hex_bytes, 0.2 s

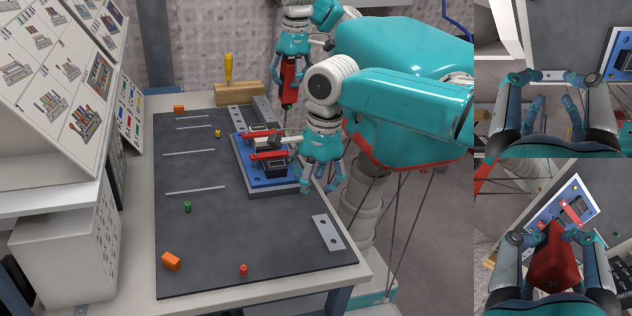R 137 359 817, 0 100 1, -97 0 -24, 35, tips 0 -24 121, 24 0 121, 0 25 121, -24 0 122. L 153 437 512, 0 100 0, -84 0 55, 45, tips 0 29 123, 29 0 123, 0 -29 123, -29 0 123. Base. Camera 636, 0 60 80, 100 -1 0

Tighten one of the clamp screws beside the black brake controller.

98B80D8147F580A85DD7D800800800800800800800800800800800800800800800800800800A5B800800800800800800800800800800800800800800800
